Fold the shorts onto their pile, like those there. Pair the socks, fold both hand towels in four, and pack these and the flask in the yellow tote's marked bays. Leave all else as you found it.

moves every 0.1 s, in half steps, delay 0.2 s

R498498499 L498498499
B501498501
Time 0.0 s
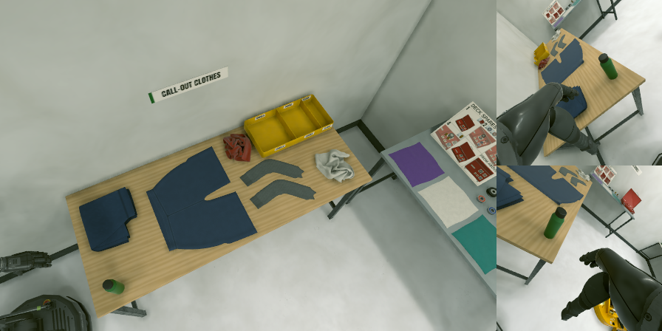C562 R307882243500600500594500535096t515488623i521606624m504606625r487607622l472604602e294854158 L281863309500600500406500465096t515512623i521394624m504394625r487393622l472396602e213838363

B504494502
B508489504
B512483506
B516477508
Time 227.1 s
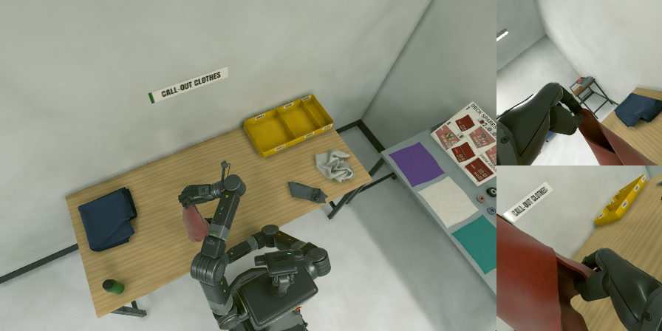C562 R455890371417517553554500584000t517545620i521560624m504560623r487560622l472562610e546905359 L450794366448585493584553511000t512455621i516441626m504440626r487449622l472447609e477778296

Rt503522488i500483493m500493497r500498500l500498500
R501498498t503524486i500481492m500492497
Rt503525486i499480492r500498500l500499500
R501496498t503525486l500499500
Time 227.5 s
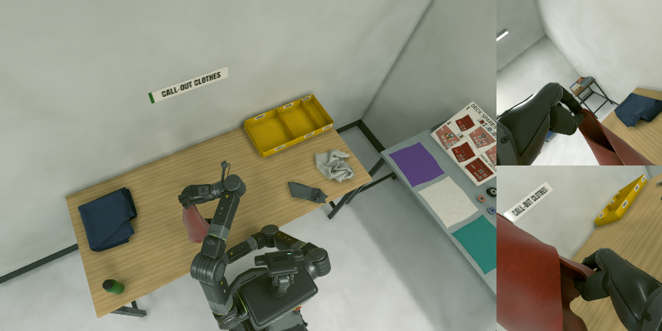C562 R455890371417517553554500584000t517546620i522559625m504557623r487556622l472558610e546905359 L450794366448585493584553511000t512455621i516441626m504440626r487449622l472447609e477778296

R501496498t503526485i499479491m501493497r500498500l500498500
R501498498i501478491m501492497
Rt504526485l500498500
hold
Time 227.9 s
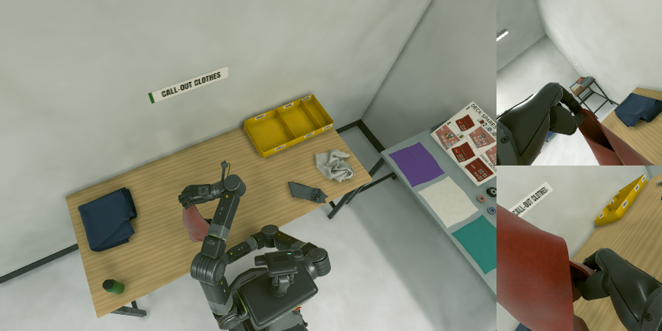C562 R455890370417517553554500584000t516547620i518559625m503557623r487554622l472556610e545905359 L450794366448585493584553511000t512455621i516441626m504440626r487449622l472447609e477778296

Rr500499500
hold
hold
hold
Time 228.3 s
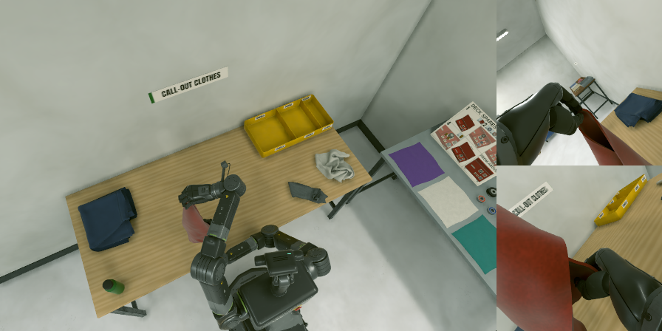C562 R455890370417517553554500584000t515547620i517559625m503556624r487553622l472555610e545905359 L450794366448585493584553511000t512455621i516441626m504440626r487449622l472447609e477778296

hold
hold
hold
hold
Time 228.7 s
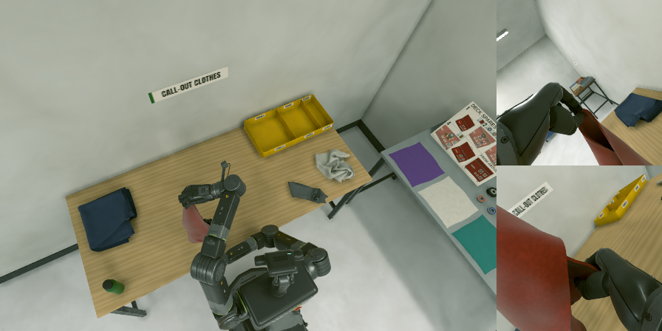C562 R455890370417517553554500584000t515547620i517559625m503556624r487553622l472555610e545905359 L450794366448585493584553511000t512455621i516441626m504440626r487449622l472447609e477778296

hold
hold
hold
hold
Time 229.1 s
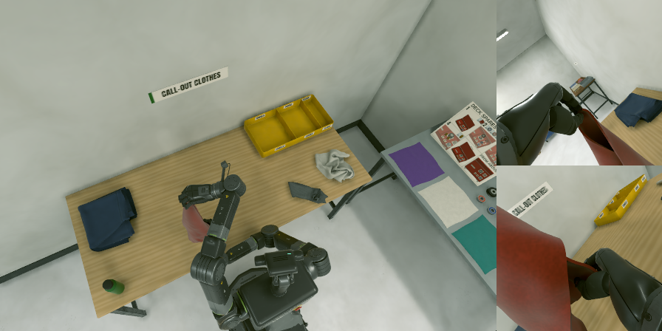C562 R455890370417517553554500584000t515547620i517559625m503556624r487553622l472555610e545905359 L450794366448585493584553511000t512455621i516441626m504440626r487449622l472447609e477778296

R513494506499496497500 L503500499500504500500
R526488515500492493500e527496532 L501502498501510498500
R538484523501486488500e541486554 L501504498502516497500e470500480
R545480530500482486500i503477491e553486557 L498506499502520497500e454502479
